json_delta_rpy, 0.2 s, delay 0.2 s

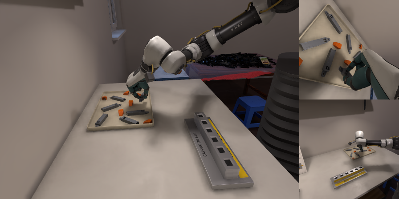R 338 -585 63, -39 -5 -92, 40 -91 -12, 5, tips 15 32 124, 16 59 126, 7 44 65, -9 41 57, -21 41 52. Base. Camera 839 -165 366, -72 -54 -44, -59 81 -4

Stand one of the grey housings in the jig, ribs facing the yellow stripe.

{"arm": {"position": {"x": 25.9, "y": 47.6, "z": 17.5}, "rotation": {"roll": 12.9, "pitch": -2.0, "yaw": 9.4}, "grip": 0.00, "thumb": {"thumb_x": 0.5, "thumb_y": 4.2, "thumb_z": -1.4}, "index": {"index_x": 1.5, "index_y": -4.2, "index_z": -2.5}}}
